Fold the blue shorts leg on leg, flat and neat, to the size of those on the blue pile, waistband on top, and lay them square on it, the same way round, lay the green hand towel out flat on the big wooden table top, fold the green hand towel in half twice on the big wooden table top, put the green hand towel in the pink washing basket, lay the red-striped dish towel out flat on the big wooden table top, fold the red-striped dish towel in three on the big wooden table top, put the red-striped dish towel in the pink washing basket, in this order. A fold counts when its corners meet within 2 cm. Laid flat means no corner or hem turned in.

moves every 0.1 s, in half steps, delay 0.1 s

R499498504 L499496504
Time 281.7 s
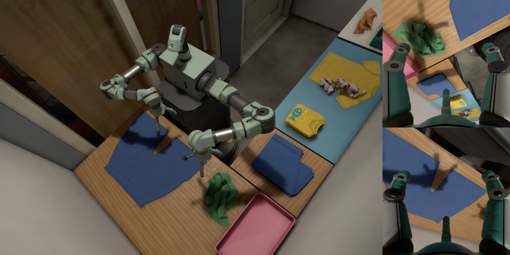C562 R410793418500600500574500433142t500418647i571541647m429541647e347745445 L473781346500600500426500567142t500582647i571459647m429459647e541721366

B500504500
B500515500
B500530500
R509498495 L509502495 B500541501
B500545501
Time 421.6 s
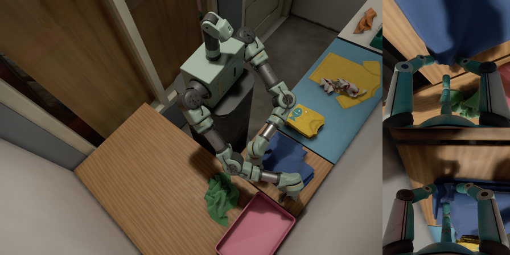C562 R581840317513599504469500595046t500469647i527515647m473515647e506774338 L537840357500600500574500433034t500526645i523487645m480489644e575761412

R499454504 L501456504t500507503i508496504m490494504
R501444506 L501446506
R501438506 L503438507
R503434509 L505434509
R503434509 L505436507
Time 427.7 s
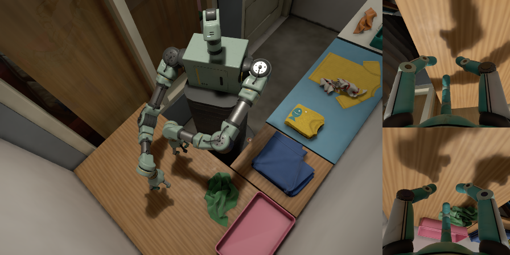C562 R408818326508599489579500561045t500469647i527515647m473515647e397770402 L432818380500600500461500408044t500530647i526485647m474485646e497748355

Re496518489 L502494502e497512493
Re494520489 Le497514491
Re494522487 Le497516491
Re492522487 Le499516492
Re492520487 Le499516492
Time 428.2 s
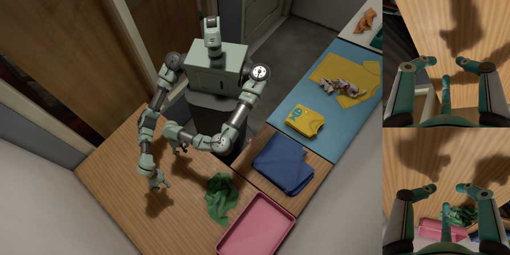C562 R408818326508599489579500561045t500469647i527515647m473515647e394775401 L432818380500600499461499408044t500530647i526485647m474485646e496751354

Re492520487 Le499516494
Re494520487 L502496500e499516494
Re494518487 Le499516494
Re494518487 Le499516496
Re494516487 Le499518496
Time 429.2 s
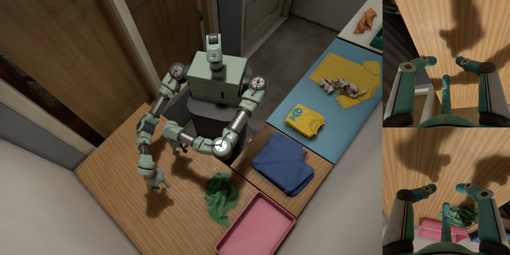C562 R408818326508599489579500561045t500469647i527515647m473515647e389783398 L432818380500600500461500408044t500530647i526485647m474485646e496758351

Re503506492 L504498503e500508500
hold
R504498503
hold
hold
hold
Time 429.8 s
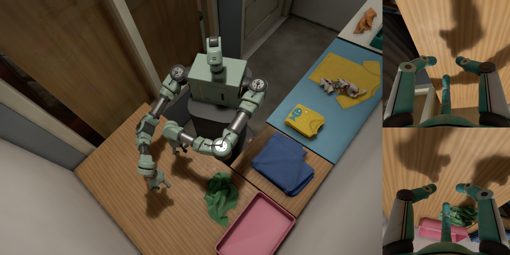C562 R408818326508599489579500561045t500469647i527515647m473515647e389783397 L432818380500600500461500408044t500530647i526485647m474485646e496758351

L514498490500496500500
L526496478500494500500
L547494461500488500500
L563492450500484500500
L580490436500480500500
L589488430500478500500
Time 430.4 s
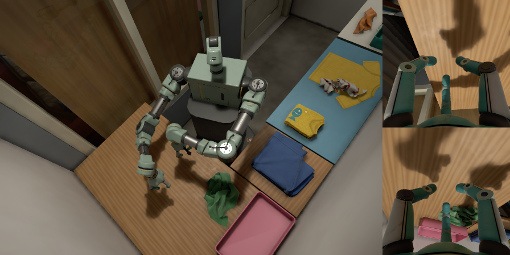C562 R408818326508599489579500561045t500469647i527515647m473515647e389783397 L440817373500600500468500405044t500530647i526485647m474485646e507758345

L595488429500476500500
L597488431500476500500
L598490433500474500500
L596490435500474500500
L596492437500474500500
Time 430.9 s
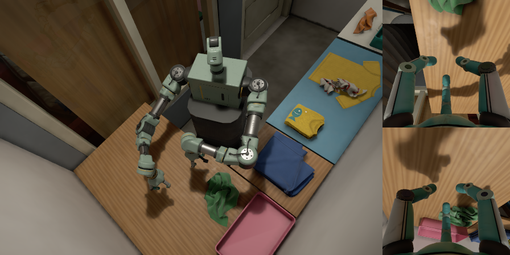C562 R408818326508599489579500561045t500469647i527515647m473515647e389783397 L460815357500600500486500401044t500530647i526485647m474485646e530757338

L595492441500476498500
L594492445500476498500
L594494447500476498500e597504500
L592496451500474500500
L591498453500474502500
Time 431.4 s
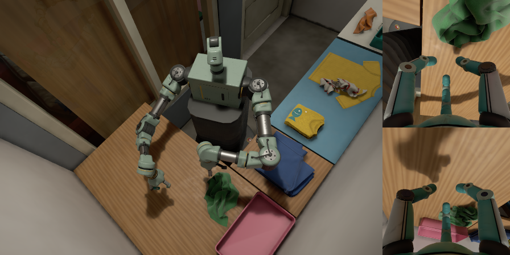C562 R409818326508599489579500561045t500469647i527515647m473515647e389784397 L481814344500600500505500400044t500530647i526485647m474485646e553757337

L594496459498472502500
L597496466497472504500
L604498475497472504500
L609498482497472506500
L613498489497472506500
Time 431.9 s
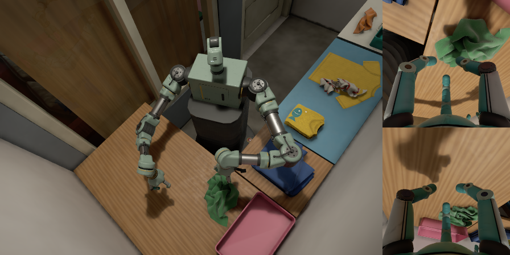C562 R409818326508599489579500561045t500469647i527515647m473515647e389784397 L500814336498600499524499403044t500530647i526485647m474485646e571757340

L619498494497472506500
L622498500497472504500
L623498506497472504500
L624496513497470504500
L623498517497470506500
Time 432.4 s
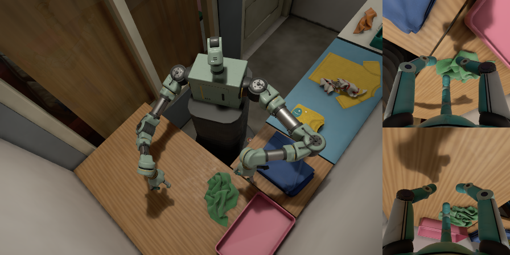C562 R409818326508599489579500561045t500469647i527515647m473515647e389784397 L528814335494600495546499411044t500530647i526485647m474485646e602759357

L622498521497470506500
L620498522497472506500
L617498526497472504500
L613498527497472504500
L608498530497472506500
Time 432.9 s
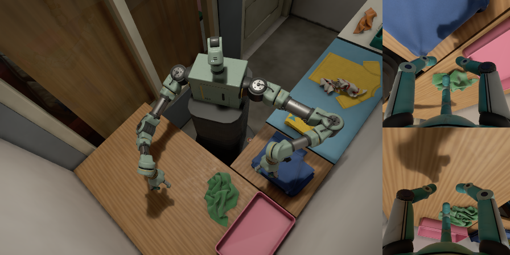C562 R409818326508599489579500561045t500469647i527515647m473515647e389784397 L555814339491599492564499424044t500530647i526485647m474485646e624757380

L604498530497474508500
L604502534496474510500
L604506534496476511500
L605512538496476513500e534484623
L603516540496476513500
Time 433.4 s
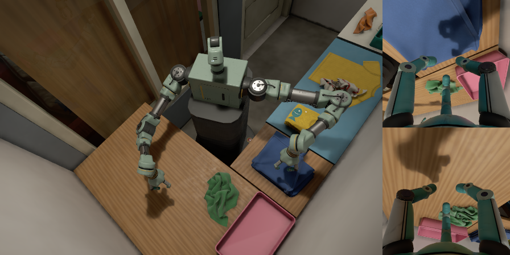C562 R409818326508599489579500561045t500469647i527515647m473515647e389784397 L578815345486598487578503438044t500530647i526485647m474485646e635752408

L602520544496474513500
L602524546496474511500
L603526548496474511500
L603528550496476511500
L602530554496476511500e495510592
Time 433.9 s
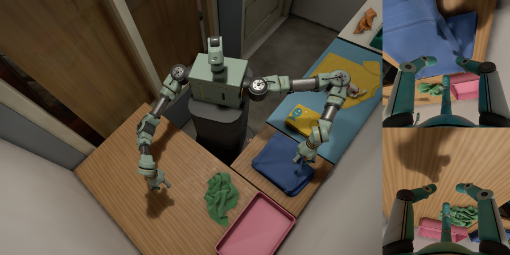C562 R409818326508599489579500561045t500469647i527515647m473515647e389784397 L601820354480596481588509453044t500530647i526485647m474485646e637750433

L600530557496476511500e491516588
L590528556496478511500
L578526552496480510500
L562522541497484508500
L545514532497488504500
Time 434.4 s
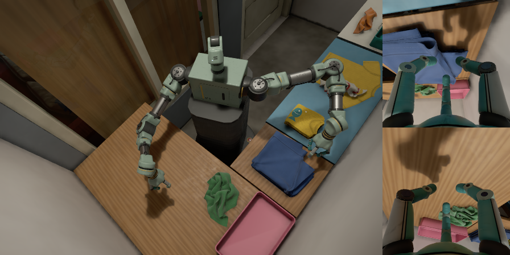C562 R409818326508599489579500561045t500469647i527515647m473515647e389784397 L621827366475593474593516468044t500530647i526485647m474485646e635753450

L525506518
hold
L501498504500500500500
hold
hold
L496498501t500504500i503498500m496498500
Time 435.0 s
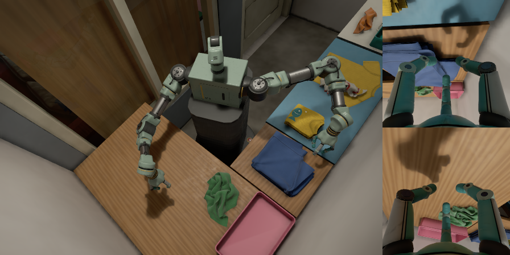C562 R409818326508599489579500561045t500469647i527515647m473515647e389784397 L626829368475593472594517472044t500530647i526485647m474485646e634754452

L494496501502502498500t500505500i504498500
L490496500503504496500t500504500
L488496502503506494500m498499500
L486498502505506493500
L484498501506508491500
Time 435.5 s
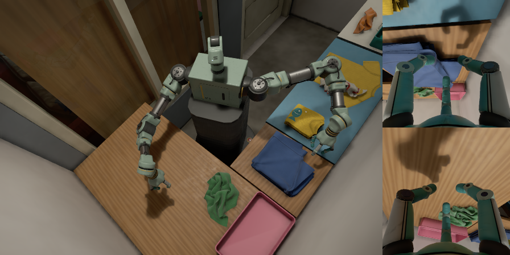C562 R409818326508599489579500561045t500469647i527515647m473515647e389784397 L624829368476594475594515469053t500535647i530483647m470483646e634752450

L482498501506508491500
L482500501506510491500
L482500501506508491500
L482500501508508491500
L480500499506508491500
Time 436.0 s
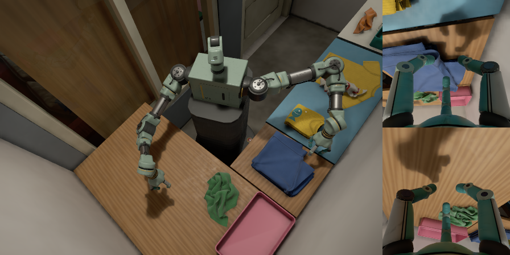C562 R409818326508599489579500561045t500469647i527515647m473515647e389784397 L620830368482596481593510464053t500535647i530483647m470483647e635749446

L480502499506510491500e505498472
L480502499506510491500
L480502501506510491500
L480502501508508491500
L480504501506508491500
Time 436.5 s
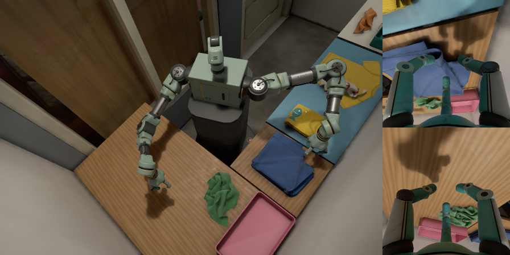C562 R409818326508599489579500561045t500469647i527515647m473515647e389784397 L616831368487598487591506458053t500535647i530483647m470483647e636748441

L478510500506508491500
L476516500505510493500
L475522502507510493500
L480526501507510493500
L486530502
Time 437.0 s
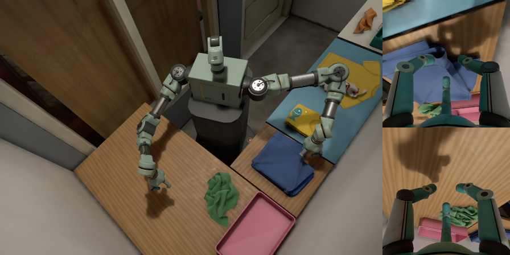C562 R409818326508599489579500561045t500469647i527515647m473515647e389784397 L612835367492599492588503452053t500535647i530483647m470483647e637748433

L489530502503504496500
L496528501
L498524502
L500520502
L498514502
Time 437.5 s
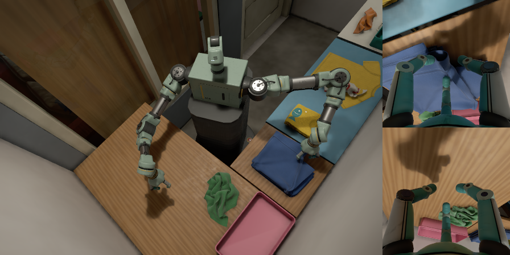C562 R409818326508599489579500561045t500469647i527515647m473515647e389784397 L611841367494600494587502450053t500535647i530483647m470483647e637749429

hold
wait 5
L497498504
Li500499499
hold
L498496502
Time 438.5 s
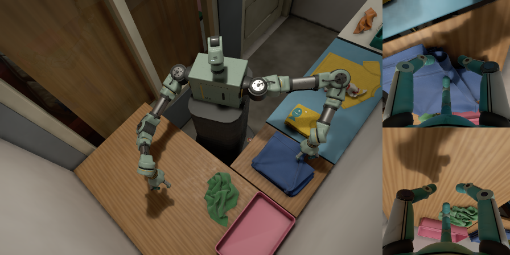C562 R409818326508599489579500561045t500469647i527515647m473515647e389784397 L610843367494600494587502450053t500535647i530483646m470483646e637749428

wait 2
Lt500495500i497502501m504502500
L497498504
Lt500495500m504502500
Lt500495500i496503500m504502500
Lt500495500i495503500m504502500
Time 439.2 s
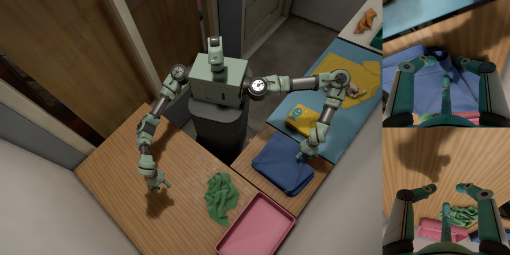C562 R409818326508599489579500561045t500469647i527515647m473515647e389784397 L610843367494600494587502450046t500530647i528484647m473485646e637749428

Lt500495500i495503500m504502500
Lt500495500i495503500m504502500
Lt500495500i495503500m504502500
Lt500495500i495503500m504502500
Lt500495500i495503500m505502500
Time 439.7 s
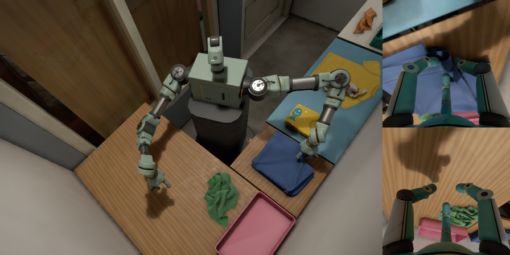C562 R409818326508599489579500561045t500469647i527515647m473515647e389784397 L610843367494600494587502450031t500521647i521488647m478488647e637749428

Lt500495500i495503500m505503500
Lt500495500i494503500m505503500
Lt500495500i494503499m505503500
Lt500495500i494503499m505503500
Lt500495499i494503499m505503499
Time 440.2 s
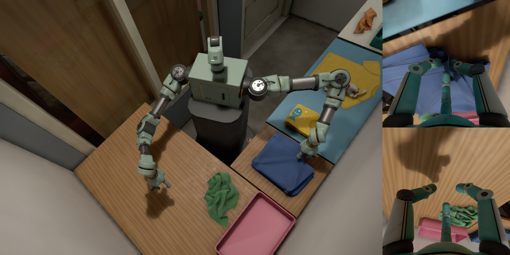C562 R409818326508599489579500561045t500469647i527515647m473515647e389784397 L610843367494600494587502450017t500514647i514492647m484491647e637749428

Lt500494500i495503500m506503500
Lt500495500i495503500m506503500
Lt500495500i495503499m506503499
Lt500493499i494504499m507505498
Lt500494499i493504499m508506498
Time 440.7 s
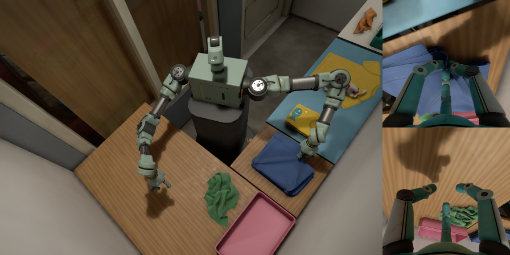C562 R409818326508599489579500561045t500469647i527515647m473515647e389784397 L610843367494600494587502450007t500510648i510494648m488492649e637749428

Lt500498498m503504498
Lt500491496i491506495m509508495
Lt500479489i478513484m523515484
Lt500470481i468519471m533521472
Lt500467478i465521467m535523468
Lt500468478
L497498504
hold
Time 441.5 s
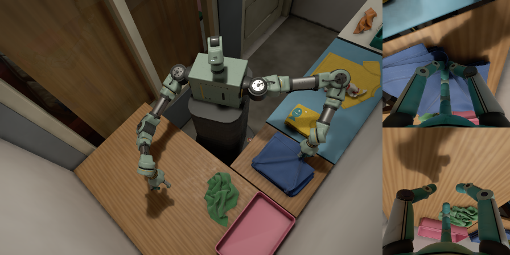C562 R409818326508599489579500561045t500469647i527515647m473515647e389784397 L610843367494600494587502450003t500508648i507494648m492492648e637749428

L497498506
hold
L497498506
hold
L495498505
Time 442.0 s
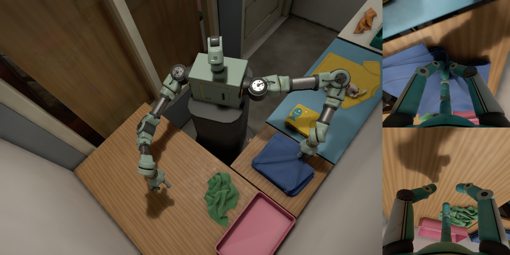C562 R409818326508599489579500561045t500469647i527515647m473515647e389784397 L610843368494600494587502450003t500508648i507494648m492492648e637749428

hold
hold
L497496504
hold
L497496506
hold
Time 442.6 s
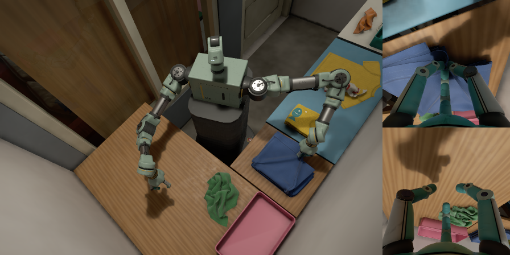C562 R409818326508599489579500561045t500469647i527515647m473515647e389784397 L609843368494600494587502450003t500508648i507494648m492492648e637749429

L497498506
L497498504
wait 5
L497498506
L497498508
L498498514e500508510
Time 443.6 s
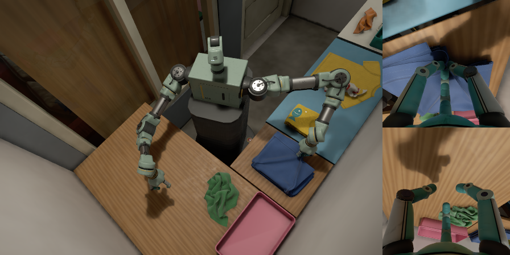C562 R409818326508599489579500561045t500469647i527515647m473515647e389784397 L609843369494600494587502450003t500508648i507494648m492492648e637749429

L497498518e500506512
L497498520
L497498520
L497498520
L497500520
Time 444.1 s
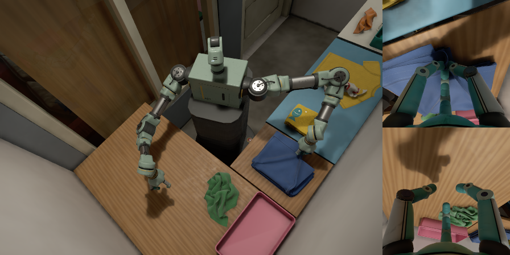C562 R409818326508599489579500561045t500469647i527515647m473515647e389784397 L608843372494600494587502450003t500508648i507494648m492492648e637749432

L496500522
L496500522
L496498522
L497498520
L497500518
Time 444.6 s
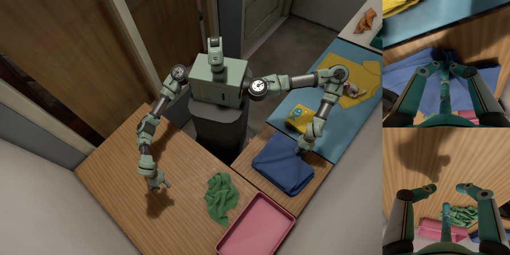C562 R409818326508599489579500561045t500469647i527515647m473515647e389784397 L608843376494600494587502450003t500508648i507494648m492492648e637748435

L498500514
L498500510
hold
hold
hold
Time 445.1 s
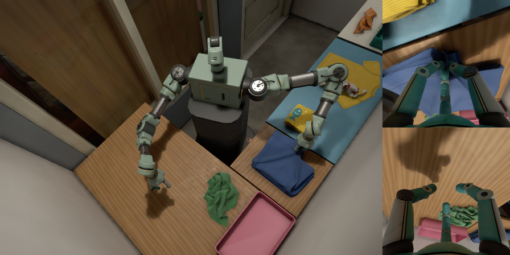C562 R409818326508599489579500561045t500469647i527515647m473515647e389784397 L607843377494600494587502450003t500508648i507494648m492492648e636748436

L499496504
L499492504
L499488504
L499484504
L499482504
L497482504
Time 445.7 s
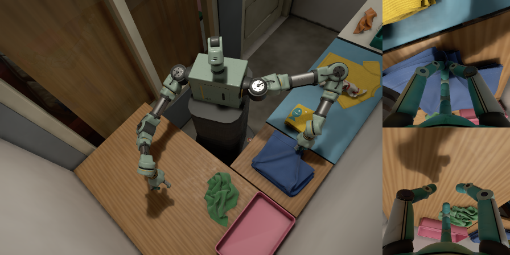C562 R409818326508599489579500561045t500469647i527515647m473515647e389784397 L607841378494600494587502450003t500508648i507494648m492492648e636747438

L497486504
L495490505
L492494511
L489496514
L487496516
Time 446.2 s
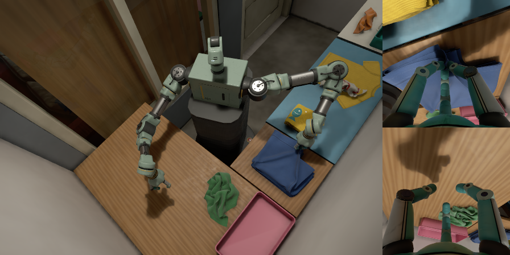C562 R409818326508599489579500561045t500469647i527515647m473515647e389784397 L606839379494600494587502450003t500508648i507494648m492492648e636746439

L487496516
L487498514
L492500513
L492506511
L494508509
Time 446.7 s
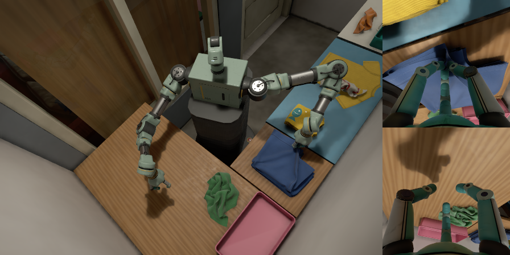C562 R409818326508599489579500561045t500469647i527515647m473515647e389784397 L604840382494600494587502451003t500508648i507494648m492492648e636746440

L495512507
L497512506
L497512504
L497508504
hold
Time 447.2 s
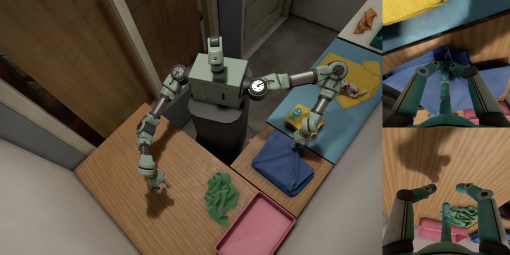C562 R409818326508599489579500561045t500469647i527515647m473515647e389784397 L603842382494600494587502450003t500508648i507494648m492492648e636747439

hold
L499502504
hold
L500500500
L500500498
L501500494
L502500490
L504498487
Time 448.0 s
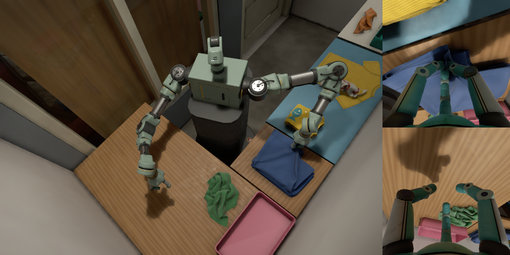C562 R409818326508599489579500561045t500469647i527515647m473515647e389784397 L604842382494600494587502451003t500508648i507494648m492491648e636747438

L505498485
L505500485
L505500485
L505498485
L505498485
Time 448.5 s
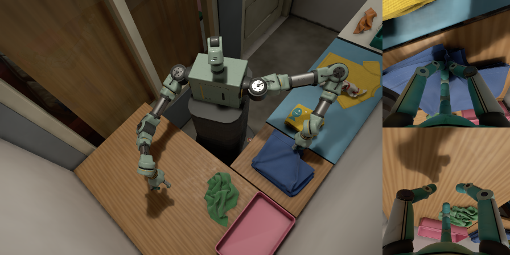C562 R409818326508599489579500561045t500469647i527515647m473515647e389784397 L605842379494600494587503450003t500508648i507494648m492491648e637748436

L505498485
L503498484
L502498488
L501498492
L501498496
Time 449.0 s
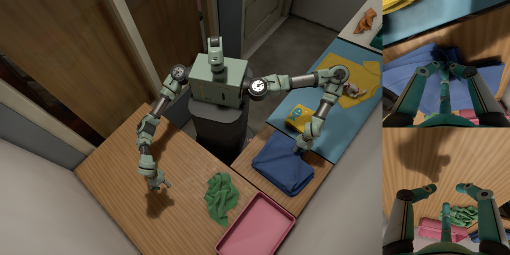C562 R409818326508599489579500561045t500469647i527515647m473515647e389784397 L606842375494600494587502450003t500508648i507494648m492491648e637748433

hold
hold
hold
L499498506
L498498512
L499498516
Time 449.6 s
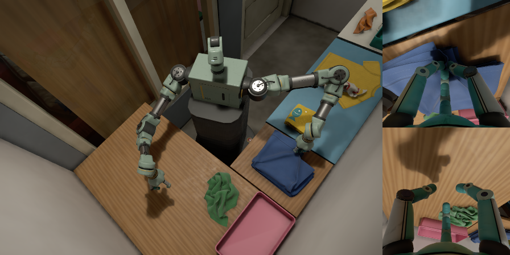C562 R409818326508599489579500561045t500469647i527515647m473515647e389784397 L606842375494600494587502450003t500508648i507494648m492492648e637748433

L499496518
L499496518
L497496516
L498498512
hold
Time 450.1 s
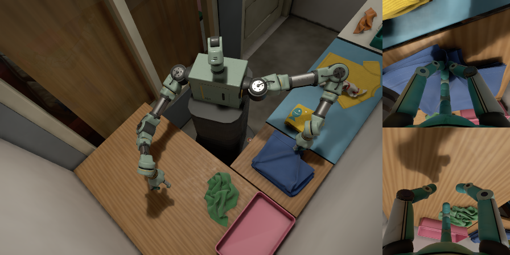C562 R409818326508599489579500561045t500469647i527515647m473515647e389784397 L606842378494600494587502450003t500508648i507494648m492492648e636747436

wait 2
Lt500470479i466521468m533523469
Lt500480486i476515479m523517480
Lt500501495i497503493m502505493
Lt500517498i513494498m487496498
Lt500519500i516491500m484495500
Lt500519501i518490502m483493502
